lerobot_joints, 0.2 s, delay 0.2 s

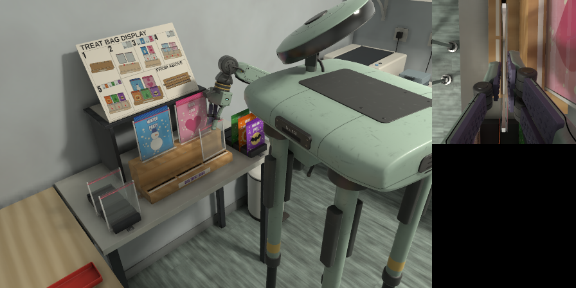R joints 55 90 -59 119 -61 97 -30, 588 100 193, -8 38 -92, 98 21 0, 7. Torso joints 611. Base. Camera -517 619 862, 77 -37 -53, -46 -88 -6
{"j1.pos": 54.6, "j2.pos": 90.3, "j3.pos": -58.9, "j4.pos": 119.0, "j5.pos": -61.1, "j6.pos": 97.3, "j7.pos": -30.0, "grip.pos": 6, "t1.pos": 610.8, "forward.pos": 0.0, "left.pos": 0.0, "turn_left.pos": 0.0}

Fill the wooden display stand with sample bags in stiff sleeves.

{"j1.pos": 54.5, "j2.pos": 90.1, "j3.pos": -59.2, "j4.pos": 119.2, "j5.pos": -61.4, "j6.pos": 97.1, "j7.pos": -30.0, "grip.pos": 0, "t1.pos": 610.8, "forward.pos": 0.0, "left.pos": 0.0, "turn_left.pos": 0.0}
